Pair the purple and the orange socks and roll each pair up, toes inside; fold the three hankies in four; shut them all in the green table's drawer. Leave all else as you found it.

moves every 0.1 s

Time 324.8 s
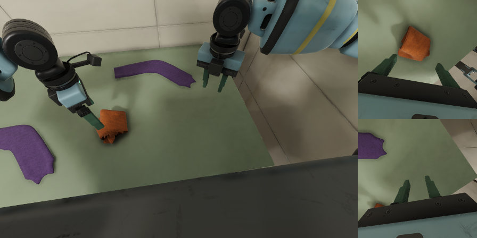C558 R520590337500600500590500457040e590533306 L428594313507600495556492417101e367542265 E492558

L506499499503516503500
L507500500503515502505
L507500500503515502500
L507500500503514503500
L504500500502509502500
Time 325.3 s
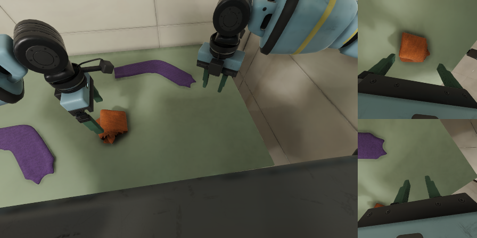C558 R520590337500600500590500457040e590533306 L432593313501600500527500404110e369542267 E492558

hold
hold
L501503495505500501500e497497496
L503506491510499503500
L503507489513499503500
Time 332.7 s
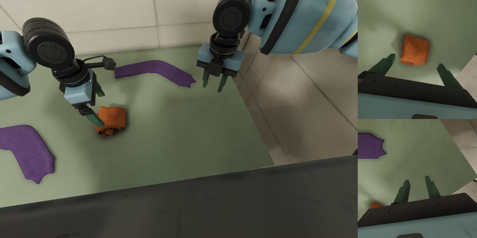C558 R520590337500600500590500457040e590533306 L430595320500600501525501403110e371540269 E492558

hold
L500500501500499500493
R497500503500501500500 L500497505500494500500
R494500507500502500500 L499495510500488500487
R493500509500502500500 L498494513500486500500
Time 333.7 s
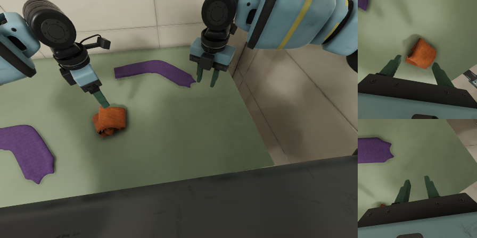C558 R515590343500600499588500452037e584534308 L428591330500600500560500420075e375539274 E492558

R494501508501502500500 L500497514500485500500
R494501508501502500500 L499497514500485500493e507495506
R494501507500502500500 L499498514500485500500
R494501506500502500497 L499498514500485500493
R495501506500502500500 L499499514500485500500
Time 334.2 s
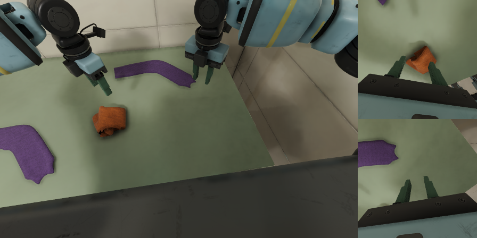C558 R512591347500600500586500449034e579534310 L428590337500600499580499440060e379538277 E492558

R495501507500502500500 L499499514501486500495
R495501507500502500500 L499500515502485500500
R495501506501502500500 L499501516503485500496
R496501506501502500500 L500501516503485500500
R496502505500502500500 L499501515504485499496
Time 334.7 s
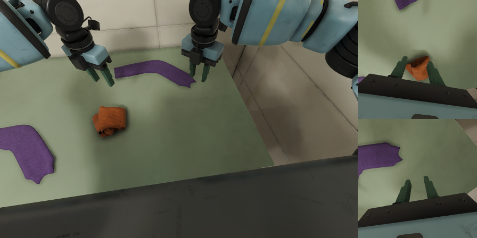C558 R509591350500600500584500446034e575534311 L428590345500600503594501465047e383538280 E492558

R496502505500502500500 L499502516504485499500
R495502505500502500500 L499502516503485500496
R495502505500502500500 L500503516503486500500
R496503505500502500497 L500503516504486499495e507498505
R497503505500502500500 L499504516504485499500
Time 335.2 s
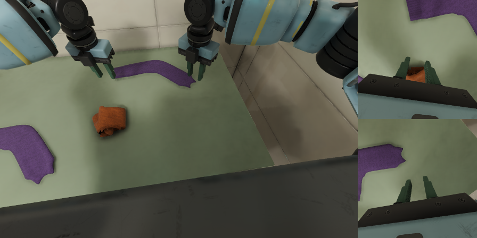C558 R507593353500600500582500442031e572535312 L427591354499599510600501492038e387539283 E492558

R497503505500502500500 L499503516504485500496
R496503505500502500500 L500505516503485500500
R496503504500502500500 L500505516503485499496
R497503504500502500500 L499506517504485499500
R498503504500502500500 L499506516504487500500
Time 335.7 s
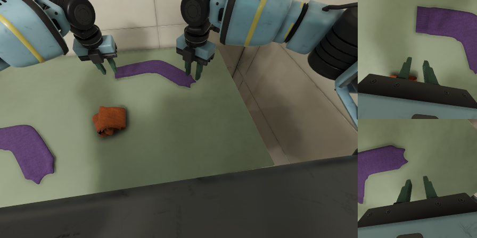C558 R505594355500600500580500440031e569536312 L427594362497599515598500517030e392540286 E492558

L500503510502492500500
L500501503
R500500500
hold
B501500500
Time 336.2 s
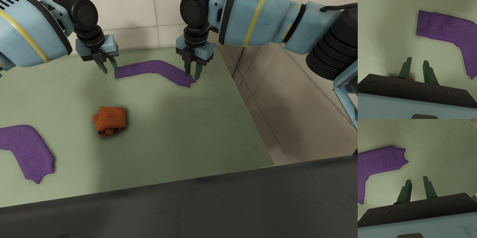C558 R505595356500600500579500439031e568537312 L427595364496599516597500524030e394541287 E492558

B510500500
B525500500
B538500500
B543500500
B538499500
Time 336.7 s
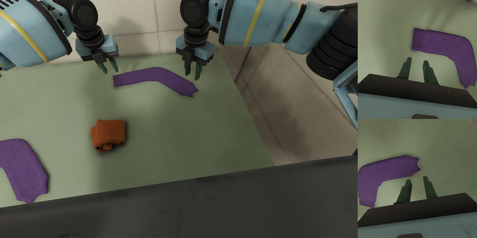C558 R505595356500600500579500439031e568537312 L427595364496599516597500524030e394540286 E492558

B524499500
hold
hold
hold
hold
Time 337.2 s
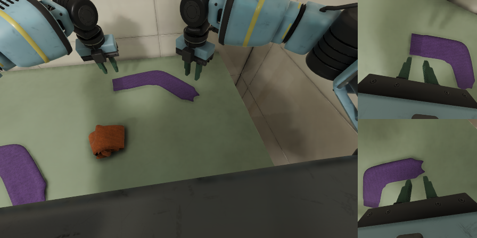C558 R505594356500600500579500439031e568537313 L427594364496599517597500524030e394541287 E492558

hold
hold
hold
R501512498500500500497 L495511505500499500500
R502524498 L490523510500498500497
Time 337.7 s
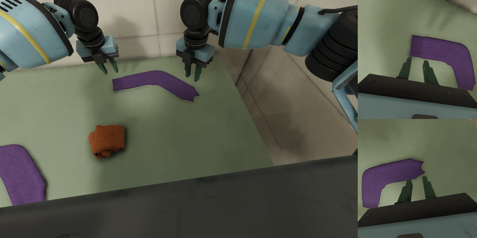C558 R505596356500600500579500439028e568538313 L426596365496599517597500525030e395541287 E492558

R502530499 L490529511500497500500
R501526499 L491525510
R500524498 L493523508501498500500
R500521499 L495520507501497500500
R500520500501500500497 L497519505
